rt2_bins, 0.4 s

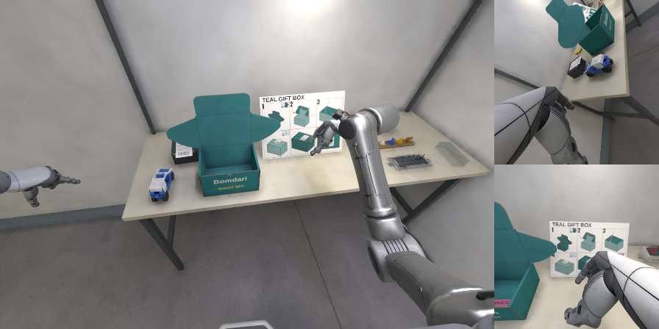R 658 -281 1065, 3 50 -86, 96 -25 -11, 32, tips 13 18 134, 16 84 135, 7 47 80, -11 43 71. L 582 595 985, 22 21 -95, -74 67 -2, 73, tips 9 10 133, 16 -112 134, 6 -47 80, -11 -43 71. Base. Head -5 46. Camera 134 -7 1539, 69 -5 -72, -8 -100 0

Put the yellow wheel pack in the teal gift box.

0 128 128 128 128 128 128 177 128 128 128 128 128 128 128 128 128 128 128 128 128 128 128 128 128 128 74 128 128 128 128 128 128 128 128 128 128 128 128 140 169 94 128 128
